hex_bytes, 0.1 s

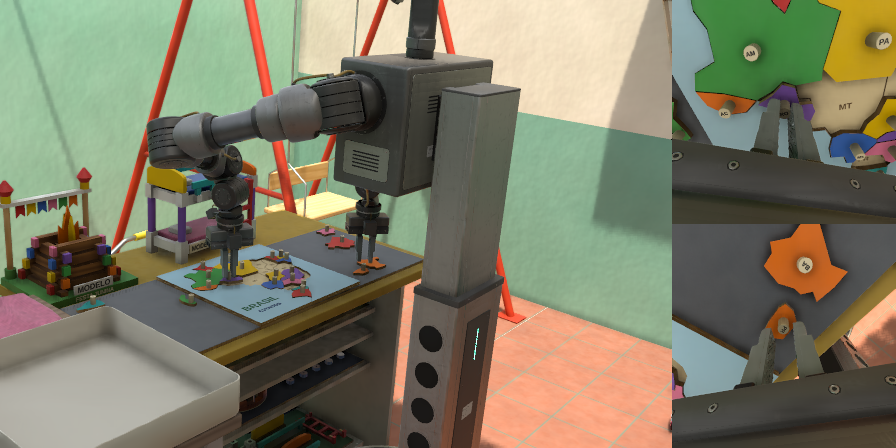R 128 741 1993, 0 100 0, 98 0 19, 21. L -223 747 1838, 0 100 1, 90 -1 45, 11. Base. Camera 798, 2 31 95, 100 -7 0

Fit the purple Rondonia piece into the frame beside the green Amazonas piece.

8037FB804800800800CFB800800800800800800FF9800800800
